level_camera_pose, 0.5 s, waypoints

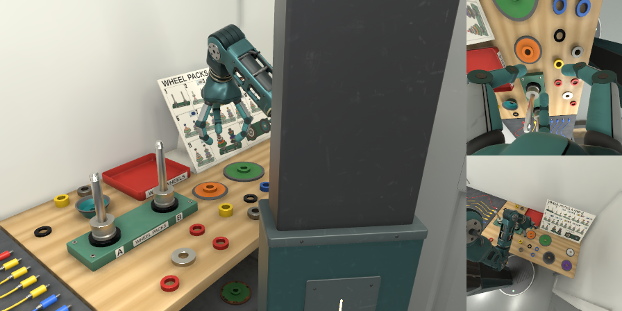R -31 360 910, 0 100 -1, 24 -1 -97, 65, tips 0 -41 148, 35 20 148, -35 20 148. Base. Camera 541, 0 41 91, 100 1 0
R492590478500600499524499403065t500500500i500500500m500500500 B500500500

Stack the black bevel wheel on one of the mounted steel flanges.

R531610501500600500480500402065i500500501m500501500
